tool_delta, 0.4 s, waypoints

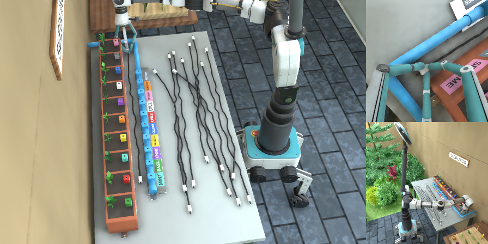R -283 1477 1645, 9 94 -33, -79 -13 -59, 9, tips 0 -11 197, 7 5 197, -12 6 198. Base. Camera 2294, 0 78 62, 100 0 0

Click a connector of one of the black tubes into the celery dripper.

R505501481500500500507t500519492i479488490m528481485
